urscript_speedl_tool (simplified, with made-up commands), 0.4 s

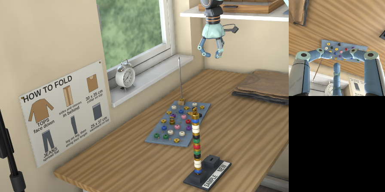R 252 525 1560, 1 100 0, -68 0 -73, 30, tips 0 -23 133, 20 11 133, -20 11 133. Base. Camera 817, -4 40 92, 99 10 0

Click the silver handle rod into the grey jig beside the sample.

speedl(in_tool([0.000, 0.000, 0.000, 0.00, 0.00, 0.00]), a=5)
rq_move(201)
set_thumb([0.000, 0.000, 0.000])
set_index([0.000, 0.000, 0.000])
set_middle([0.000, 0.000, 0.000])
set_base([0.084, -0.143, 0.200])
